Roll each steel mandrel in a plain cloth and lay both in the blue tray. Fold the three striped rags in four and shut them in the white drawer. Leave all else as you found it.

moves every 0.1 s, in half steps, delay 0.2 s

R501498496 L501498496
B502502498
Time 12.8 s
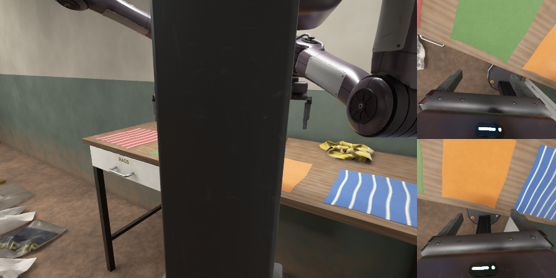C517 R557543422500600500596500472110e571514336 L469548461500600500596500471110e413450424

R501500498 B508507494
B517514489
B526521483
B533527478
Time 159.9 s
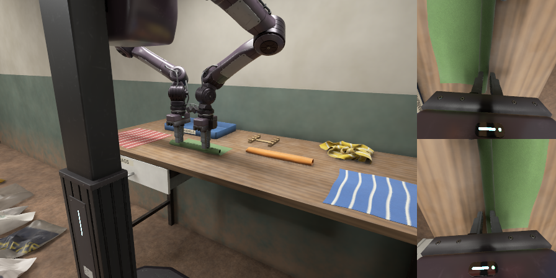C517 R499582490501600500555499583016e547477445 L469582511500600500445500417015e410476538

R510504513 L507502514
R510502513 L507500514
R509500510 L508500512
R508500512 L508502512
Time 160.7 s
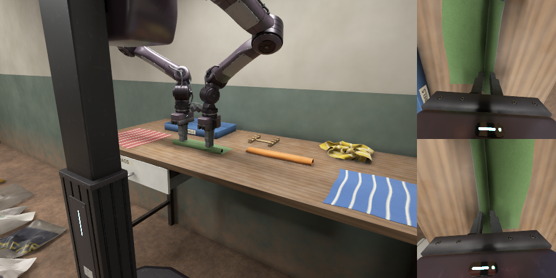C517 R503582496500600500555500583016e546476448 L473582516500600500445500417015e412475538

R507504509 L507502509
hold
R501504498
hold
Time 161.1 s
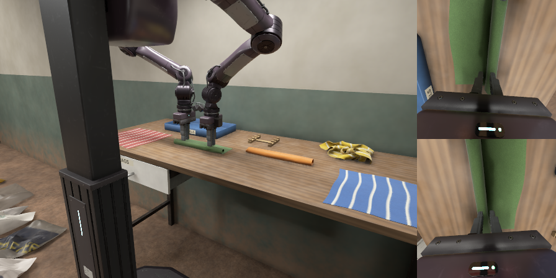C517 R505582498500600500555500583015e546475448 L475582519500600500445500417015e413475538

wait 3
L498494499
L497486497
L492484488
L484488476
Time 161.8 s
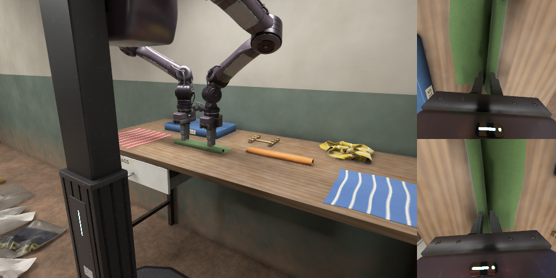C517 R505582499500600500555500583015e546475448 L474581519500600500445500417015e412474538

L481498471
L482506474
L490510483
L496512494
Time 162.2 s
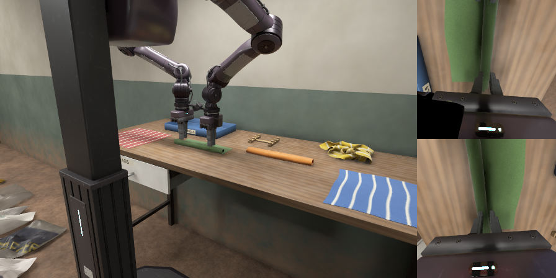C517 R505582499500600500555500583015e546475448 L471579514500600500445500417015e410475538

L499510497
L498506499
hold
R499502497 L499502497
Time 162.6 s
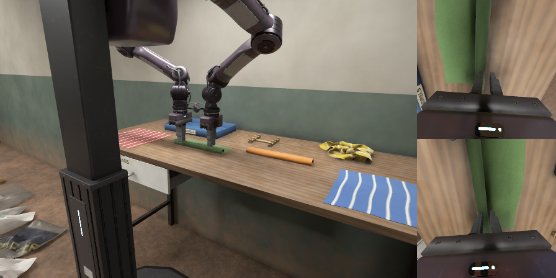C517 R505582499500600500555500583015e546475448 L471582513500600500445500417015e410476538

R499496497
R498488495
R493484486
R485488477
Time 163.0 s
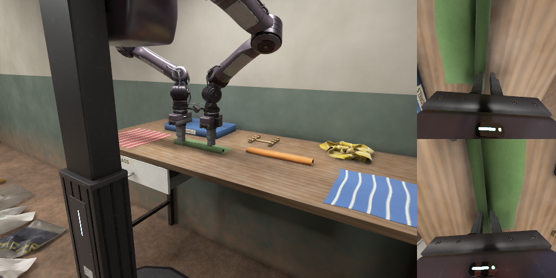C517 R505581498500600500555500583015e546475448 L471582513500600500445500417015e410476538

R481498471
R481506473
R490510483
R497512492
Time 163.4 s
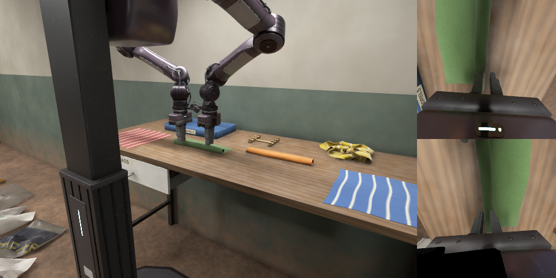C517 R502580494500600500555500583015e547476446 L471582513500600500445500417015e410476538

R501510498
R498506499
R498504499
hold
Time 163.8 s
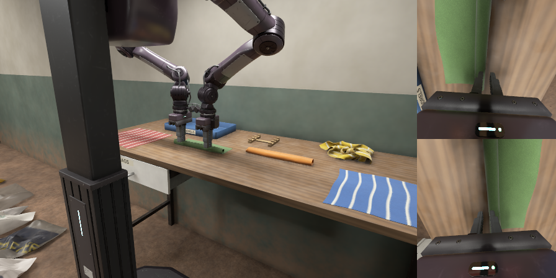C517 R501582492500600500555500583015e547477446 L471582513500600500445500417015e410476538

hold
R502504501 L501502503
R506502507 L504502506
R508502512 L507502509
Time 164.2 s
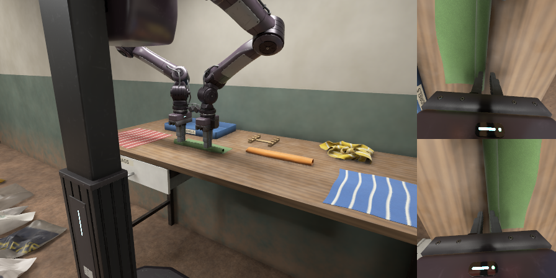C517 R501582493501600500555499583015e547477446 L471582513500600500445500417015e410476538

R508502512 L508502512
R508502512 L508500512
R508502512 L508502512
R508502512 L508502512
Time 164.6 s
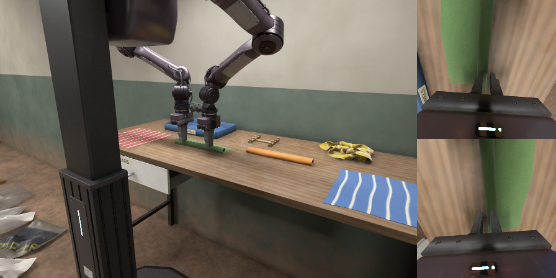C517 R503582495500600500555500583015e546476447 L472581516500600500445500417015e411475538

R508502512 L508502512
R510502513 L508502512
R510504513 L507500514
R508504512 L507502514
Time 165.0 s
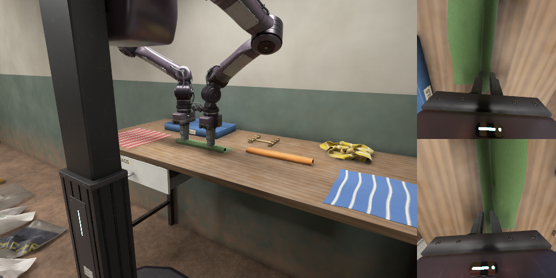C517 R505582498500600500555500583015e546476448 L475582519500600500445500417015e413475538

R508502512 L508502512
R508500512 L508502512
R508502512 L509502514
R509504514 L509502514
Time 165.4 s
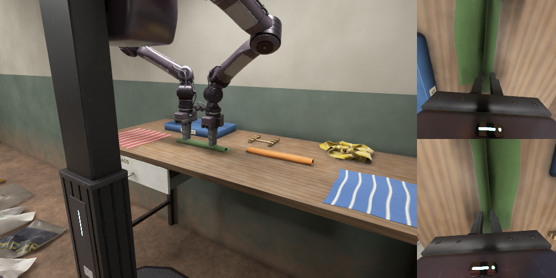C517 R507582501500600500555500583015e545476449 L476582521500600500445500417015e414475538

R509504514 L511502515
R507504509 L508504512
R503504503
hold
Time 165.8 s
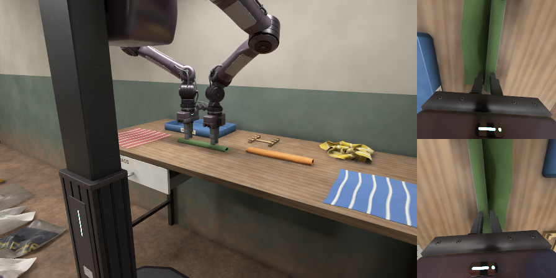C517 R509582504500600500555500583015e544475451 L478581525500600500445500417015e415474537

hold
hold
hold
hold
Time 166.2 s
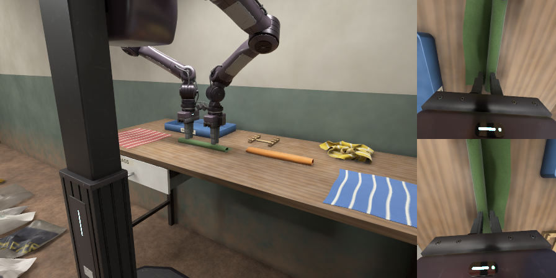C517 R509582504500600500555500583015e544475451 L478581525500600500445500417015e415474537

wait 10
L499494497
L497486497
L494486489
L487488480
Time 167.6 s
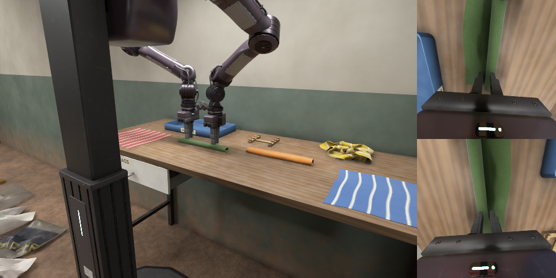C517 R509582504500600500555500583015e544475451 L478580524500600500445500417015e415474538

L482496474
L482506476
L488512482
L496512494
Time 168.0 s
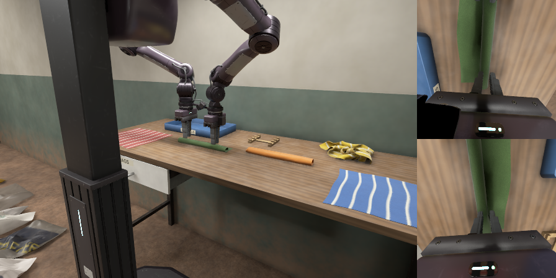C517 R509582504500600500555500583015e544475451 L475580520500600500445500417015e412475538

L500510500
L500506500
hold
hold
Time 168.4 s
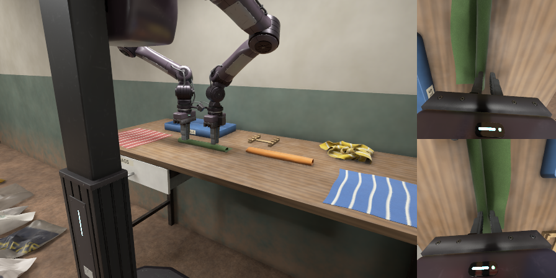C517 R509582504500600500555500583015e544475451 L475581519500600500445500417015e412475538

R499496497
R498488495
R492486488
R487488480
R482496474
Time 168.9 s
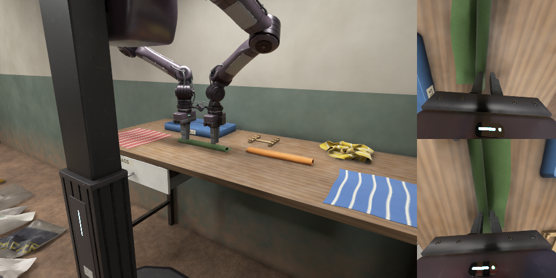C517 R508580504500600500555500583015e545475450 L475581519500600500445500417015e412475538

R482504476
R491510486 L499504497
R498514495
R499512497
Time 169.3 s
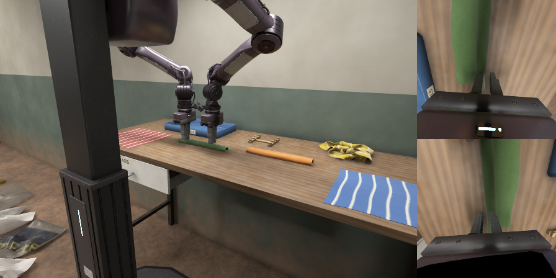C517 R505580499500600500555500583015e546476448 L475581519500600500445500417015e412475538

R499506497
hold
hold
hold
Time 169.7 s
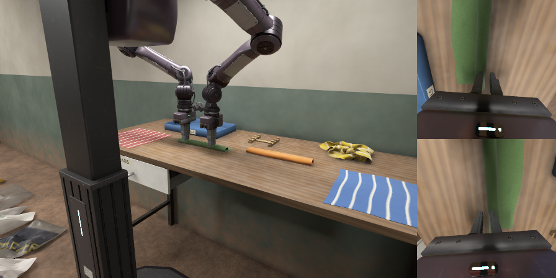C517 R505582499500600500555499583015e546476448 L475581519500600500445500417015e412475538

R503504503 L503502503
R507504509 L507502509
R508504512 L508502512
R508504512 L508502512
R508504512 L508502512
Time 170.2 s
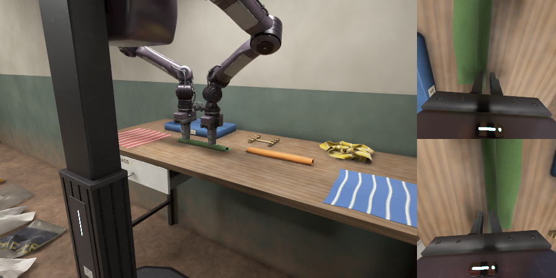C517 R506582501500600500555499583015e545476449 L476581521500600500445500417015e413475538

R508502512 L508502512
R508502512 L508502512
R508502512 L508502512
R508502512 L508500512
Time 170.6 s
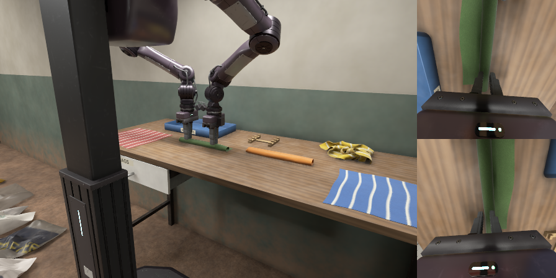C517 R508582504500600500555500583015e544476450 L478582524500600500445500417015e415475537

R508502512 L508500512
R508502512 L508500512
R510500513 L510500513
R510502513 L509502514
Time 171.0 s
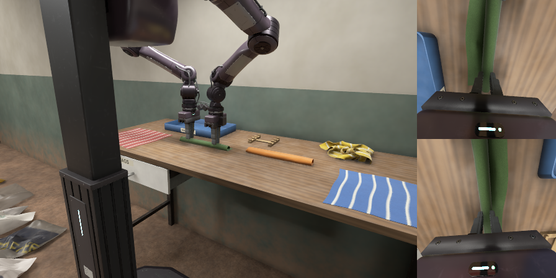C517 R510582506500600500555500583015e543476451 L480582527500600500445500417015e416475537

R511504515 L509502514
R511504515 L509502514
R508504512 L508504512
R506504507 L506504507
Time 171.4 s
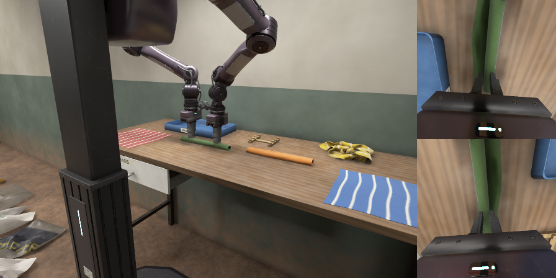C517 R512582510500600500555500583015e542475453 L482581530500600500445500417015e418474537

hold
hold
hold
L499496497
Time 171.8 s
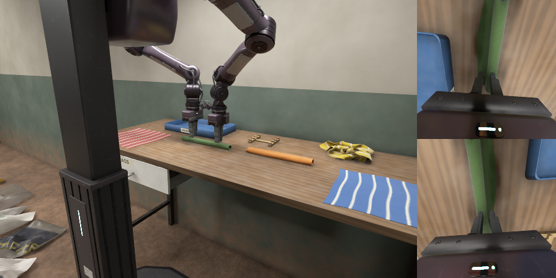C517 R513581511500600500555500583015e542475454 L483581531500600500445500417015e419474537

L498488495
L491486486
L483488478
L481496473
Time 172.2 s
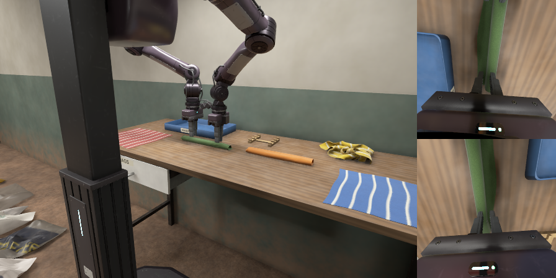C517 R513582511500600500555500583015e542475454 L482579530500600500445500417015e418474537

L482504474
L488512482
L494514493
L500510500
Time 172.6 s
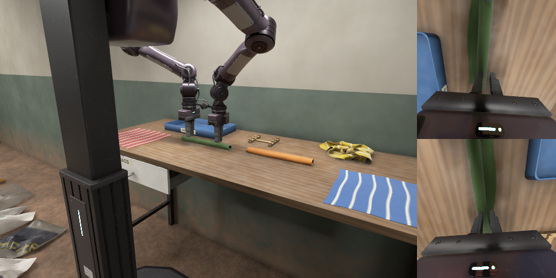C517 R513581511500600500555500583015e542475454 L479580525500600500445500417015e415475537

L500506500
hold
hold
R499496497
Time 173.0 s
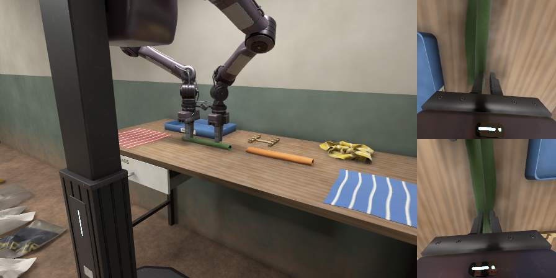C517 R513581511500600500555500583015e542475454 L479581525500600500445500417015e415475537

R498488495
R493486486
R485488477
R481498471
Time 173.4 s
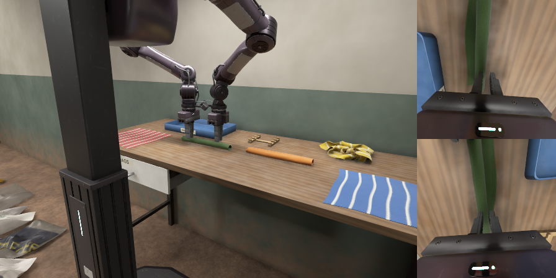C517 R512580510500600500555500583015e543474453 L479581526500600500445500417015e415475537

R482506474
R487510484
R496512494
R501510498
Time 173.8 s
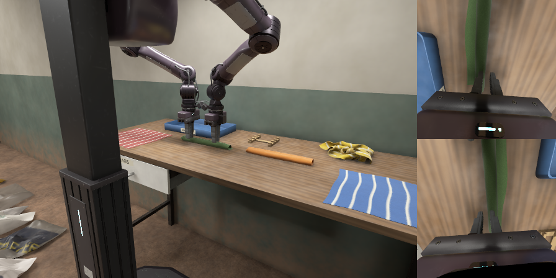C517 R509581505500600500555500583015e544476450 L479581526500600500445500417015e415475537

R501506498
hold
hold
hold
R502504501 L500504500
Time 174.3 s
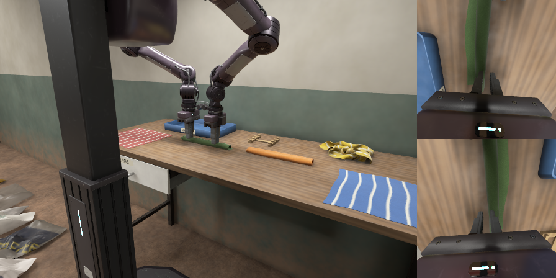C517 R509581505500600500555499583015e544476450 L479581526501600500445501417015e415475537

R504504506 L504504506
R507504509 L506502511
R508504512 L508502512
R508502512 L508502512
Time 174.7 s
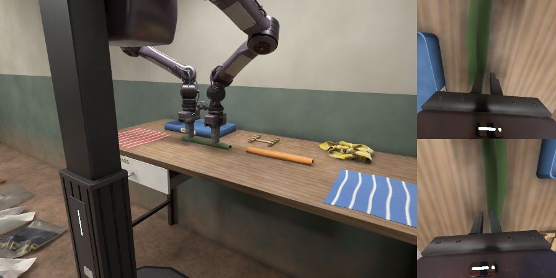C517 R510582507500600500555499583015e544476451 L480581527500600500445500417015e416475537

R509502510 L508502512
R509504510 L508502512
R508502512 L506502511
R508502512 L506502511
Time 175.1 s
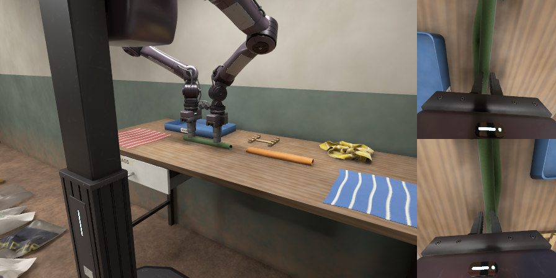C517 R512581509500600500555500583015e543476452 L482581530500600500445500417015e418475537

R509502510 L508500512
R506502507 L506500507
R503500503
hold
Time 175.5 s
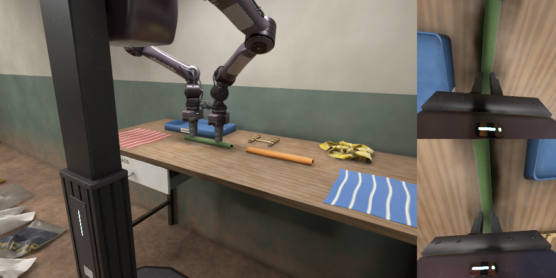C517 R514582512500600500555500583015e542475454 L484582533500600500445500417015e419475536

hold
L498500499
hold
R499498497 L499498497
R499496497 L499494497
R499492497 L498492499
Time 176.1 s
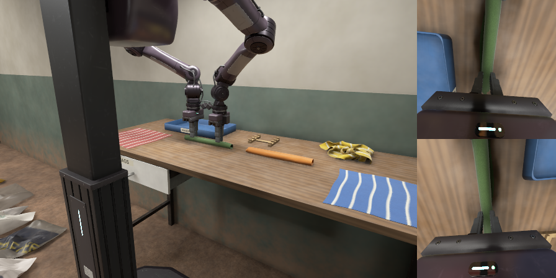C517 R514582512500600500555500583015e542475454 L484582533500600500445500417015e419475536

R501490498 L498490499
R501486496 L499488497
R504482495 L501484496
R507478492 L504480495
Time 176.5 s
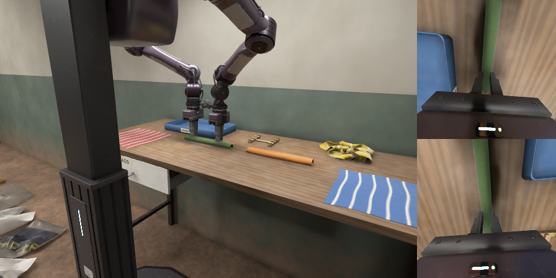C517 R514580512500600500555500583015e543474453 L483580533500600500445500417015e419474537

R514476486500500500507 L507480494500500500505
R528478479 L507482494
R541486471500500500512 L507488492502500501510
R553492463 L508494490
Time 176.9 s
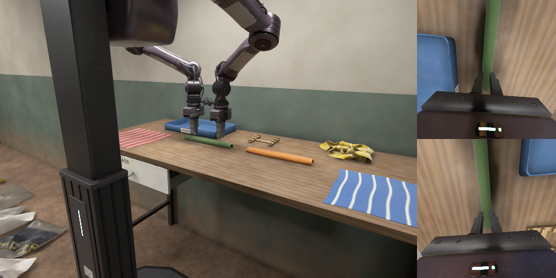C517 R517576510500600500555500583015e547472450 L485576532500600500445500417015e419472538

R560496457500500500518 L509496488500502500511
R562496458 L510496491
R562498458500500500506 L510498491500500500504
R562496458 L508498490
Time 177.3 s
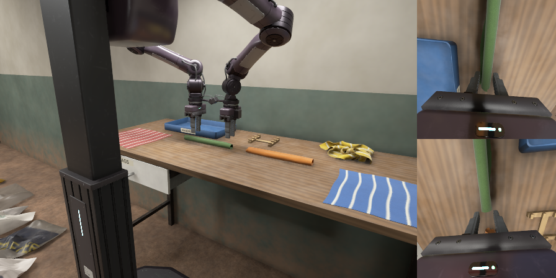C517 R529574502500600500555500583033e554469440 L487575530500600500444500417029e421472537

R562496458500500500505e524480462 L508498490500500500505
R562496458 L507496492
R562496458500500500506 L507496492500500500504
R560496457 L509496493
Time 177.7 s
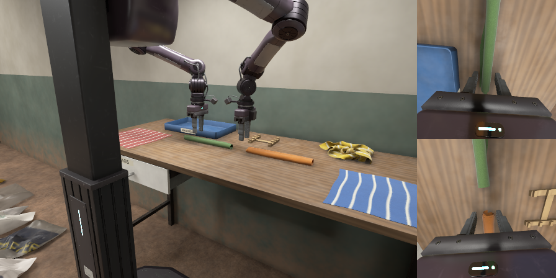C517 R543574493500600500555500583044e560465430 L489575528500600500444500417038e423473536

R560496457500500500504 L510498491500500500504
R559498459 L508498490
R558502461 L513502488
R557510460 L524506482
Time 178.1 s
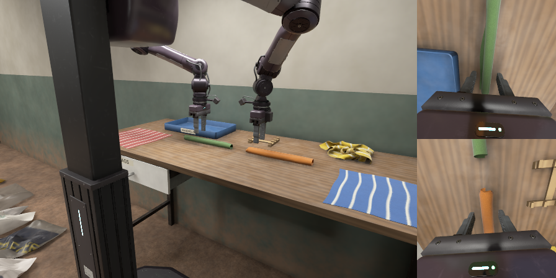C517 R557573484500600500555500583054e563462421 L492574527499600500444500417046e426473535

R548514465 L528508479
R534514475 L523508481
R518508486 L513506488501500498500
L504502495
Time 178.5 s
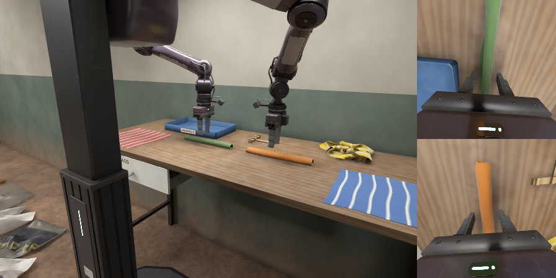C517 R568575477500600500555500583054e564462417 L497576524499600500444500417046e431474532

hold
R496498500
R498498499
hold
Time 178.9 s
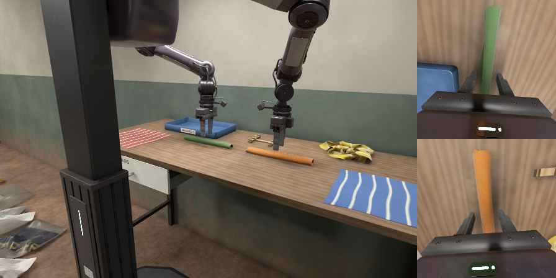C517 R571577476500600500555500583054e564462416 L499577522500600500444500417046e432475530

hold
R498502499 L496502499
R496506499 L496508499
R494512498e497504514 L496514499
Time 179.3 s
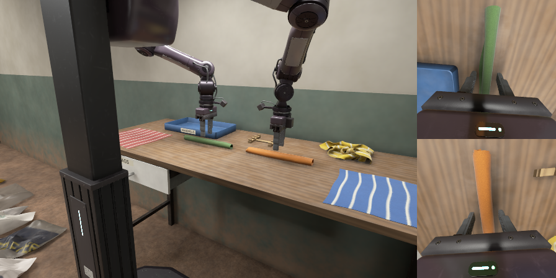C517 R571577475500600500555500583054e563462416 L499577522500600500444500417046e433475530

R496518499e495506517 L496518499
R498520499 L496520499
R496520499 L496520499
R496520499 L496518499
